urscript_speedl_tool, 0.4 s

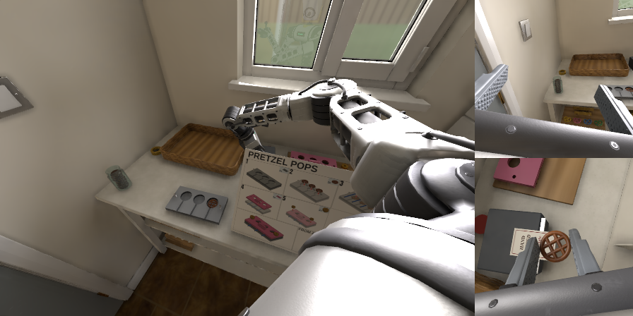R 108 425 504, 59 80 9, 15 0 -99, 38. L -518 151 -91, 5 7 100, 93 35 -8, 110. Base. Head -36 42. Camera 574, 0 67 74, 100 0 0

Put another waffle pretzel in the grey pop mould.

speedl(in_tool([-0.200, -0.003, -0.119, 0.38, 0.02, -0.53]), a=5) # right
rq_move(171) # right
speedl(in_tool([0.000, 0.000, 0.000, 0.00, 0.00, 0.00]), a=5) # left
rq_move(0) # left
set_base([0.000, 0.000, 0.000])
set_head([0.00, 0.00])
